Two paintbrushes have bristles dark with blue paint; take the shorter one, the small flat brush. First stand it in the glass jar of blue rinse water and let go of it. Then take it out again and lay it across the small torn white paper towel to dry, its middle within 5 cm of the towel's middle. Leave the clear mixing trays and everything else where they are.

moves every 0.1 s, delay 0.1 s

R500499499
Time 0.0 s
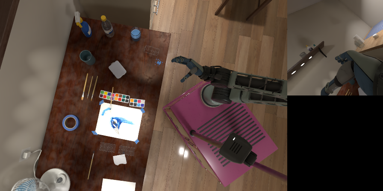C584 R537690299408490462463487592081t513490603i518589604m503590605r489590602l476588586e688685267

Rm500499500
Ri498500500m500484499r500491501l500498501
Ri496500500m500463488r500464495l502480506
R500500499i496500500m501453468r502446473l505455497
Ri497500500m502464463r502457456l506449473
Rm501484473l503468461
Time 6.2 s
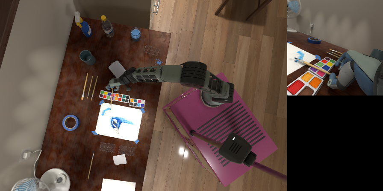C584 R441797290468583455405469510013t514521591i514557592m505536563r491533555l482533550e556698296

R501504498
R501504499
R501504500
R501503500
R501504499
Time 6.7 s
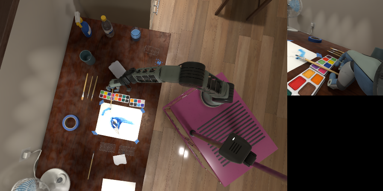C584 R441800290468583455405469510013t514521591i514557592m505536563r491533555l482533550e555699296

R501504499
R501504500
R501503500
R501498499
hold
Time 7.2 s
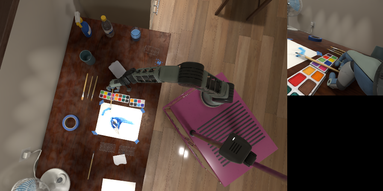C584 R441802290469583455405470510013t515522590i514557592m505536563r491533555l482533550e554700296

hold
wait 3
Rt500504500i500496500
Rt500505500i500495500
hold
Ri501495500
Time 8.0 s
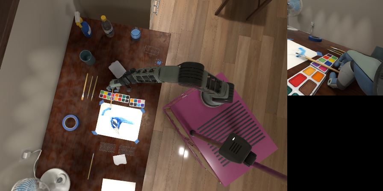C584 R441802290468583455405469510008t514525591i515554592m505536563r491533555l482533550e554700296

Ri501495500
Rt500501500i501495500
Rt500502500i500495500
Rt500503500i500495500
Rt500504500i500495500
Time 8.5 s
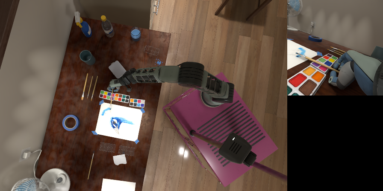C584 R441802290468583455405469510001t514528591i516547592m505536563r491533555l482533550e554700296

Rt500504500
Rt500502500i500499500
Rt501502498i501497498m500500499l501500499
Rt501502497i501496497m500500497r500500498l501500498
Rt500504498i501495497
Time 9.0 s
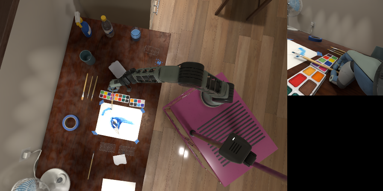C584 R441802290468583455405469510000t515530591i516544592m506536562r491533555l482533550e554700296

Rm500500497r500500497l500500498
R501498501t500503499i500497498m500500497l500500498
R503492507l500500498
R506486516500500501500r500501499
R510482527501501502500
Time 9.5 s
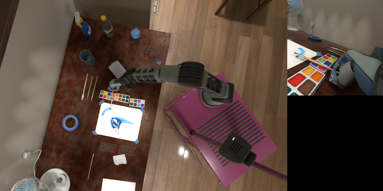C584 R442799293468583455406469510000t515530590i516543592m506537558r492533552l482533547e556699298

R513480535502501502500
R516477542504501503500
R517476545506500503500
R516473545509500504500e519487507
R516472544511500505500e519487503
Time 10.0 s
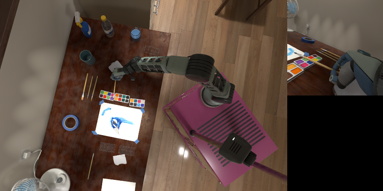C584 R449787316463585463408463508000t515530590i516543592m506537557r492534551l482533547e565692304

R516471543513499506500
R517471544514499506500
R517471543514499505500
R516472543515498504500
R515472543515497504500
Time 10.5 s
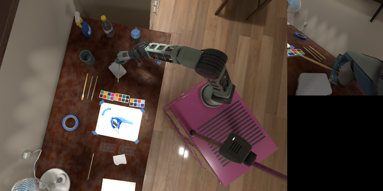C584 R457774338455588483411454496000t515530590i516543592m506537557r492534551l482533547e576686307

R516473543515498503500
R516473542516498501500
R515472543517497500500
R514473543517497498500
R515473544518498497500
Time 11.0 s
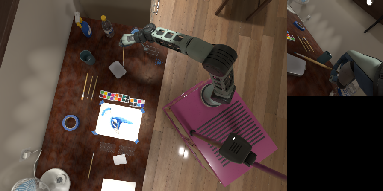C584 R465760363453588507413455478000t515530590i516543592m506537557r492534551l482533547e582684310

R514475541518499496500e503498499
R514478539518500495500
R514481540518500495500
R515484543516500495500
R515489543511501496500
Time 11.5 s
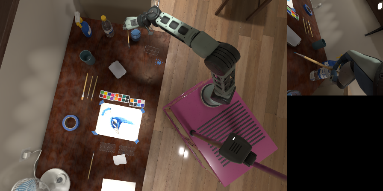C584 R473748387460585535411473464000t515530590i516543592m506537557r492534551l482533547e583684311

R514494539507501497500
R512498535
R509499528
R508500522501501500500
R505500515
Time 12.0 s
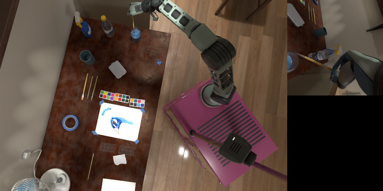C584 R480747408464583543409480463000t515530590i516543592m506537557r492534551l482533547e580687319

R503500508
R502500503
hold
hold
hold
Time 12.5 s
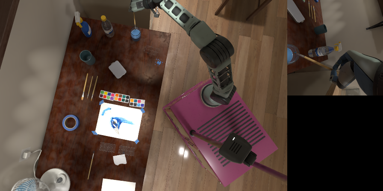C584 R480747410464582544409480463000t515530590i516543592m506537557r492534551l482533547e580688320

hold
hold
R500499499
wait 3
R500507498
R500516497
R501524495
R501527493
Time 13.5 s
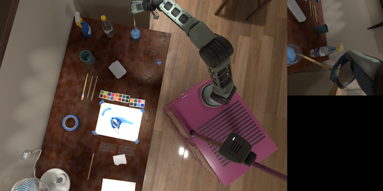C584 R480754409464582544409480463000t515530590i516543592m506537557r492534551l482533547e579688321

R501528492
R501526493
R501524493
R501520493
R501516494
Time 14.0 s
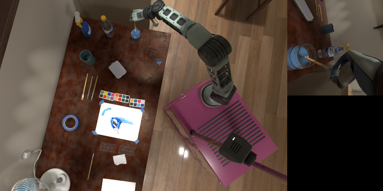C584 R480768406464582544409480463000t515530590i516543592m506537557r492534551l482533547e578690322

R501514494
R501510495
R501506497
R501502499
hold
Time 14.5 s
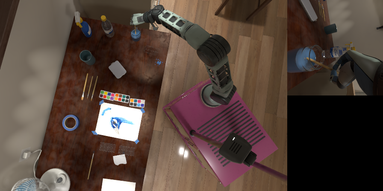C584 R481773404464582544409480463000t515530590i516543592m506537557r492534551l482533547e577690323

hold
Rt500502499i500497498
Rt500501500i500499500
Rt500499500i500501500
Rt500498500i500502500
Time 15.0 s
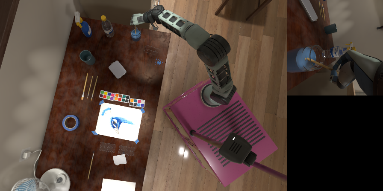C584 R481773404464582544409480463000t515530591i516544592m506537557r492534551l482533547e577690323

Rt500496500i499504500
Rt500493500i499510500m500500501r500500501l500500501
Rt499491500i498513500m500500502r500500502
Rt500494500m500499503r500499502
Rm500500503r500500502l500500501
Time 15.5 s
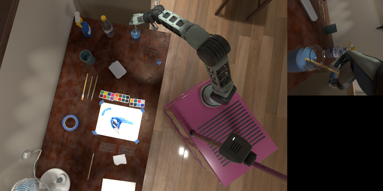C584 R481773404464582544409480463014t514521590i514557592m506536560r492534553l482533547e577690323

Rm500500503r500500502l500500501
R501498499l500500501
R503494496l500500501
R505489494r500500501l501500501
R506484492
R507483491l501500501
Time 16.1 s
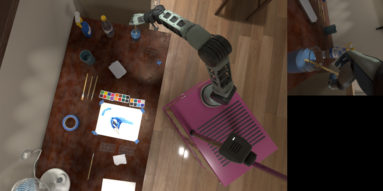C584 R482770403464582544409480463015t514520591i514558592m506536562r492534555l482533549e580688320

R506486492
R504490494
R502493497
R502496498
R501498499
